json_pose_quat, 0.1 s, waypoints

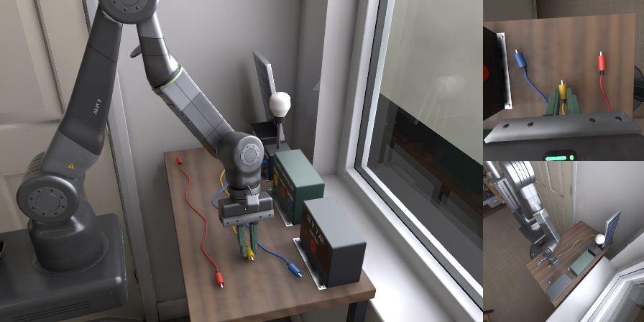R 444 -152 823, -1 -25 -97, -100 2 0, 13. Camera 233 -812 1464, 24 82 -51, 96 -29 -1
{"arm": {"position": [0.444, -0.152, 0.823], "rotation": [0.092, 0.696, -0.707, 0.089], "gripper": 0.013}}

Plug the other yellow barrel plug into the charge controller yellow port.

{"arm": {"position": [0.445, -0.149, 0.840], "gripper": 0.000}}
